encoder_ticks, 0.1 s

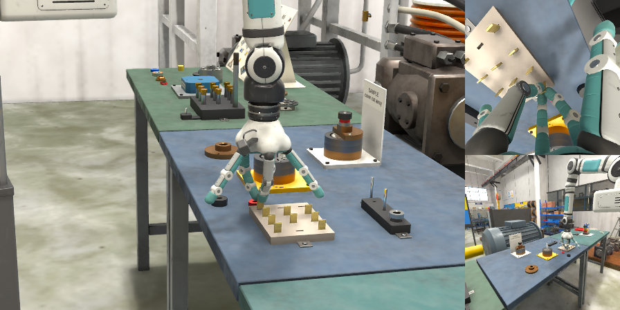R joints 30 61 114 -1 5 -107, 412 -200 46, 0 0 -100, 20 98 0, 3, tips 0 -8 146, 107 -35 135, 7 8 147, -7 8 148, -104 -34 136. Torso joints 913. Base. Camera -222 -1446 542, 40 87 -29, 91 -41 2
2385,2743,3342,2034,2106,831,3,0,-8,146,107,-35,135,7,8,147,-7,8,148,-104,-34,136,913,0,0,2048

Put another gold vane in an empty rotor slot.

2385,2715,3359,2037,2118,828,0,0,-4,145,107,-35,134,4,5,145,-4,4,146,-103,-34,136,913,0,0,2048
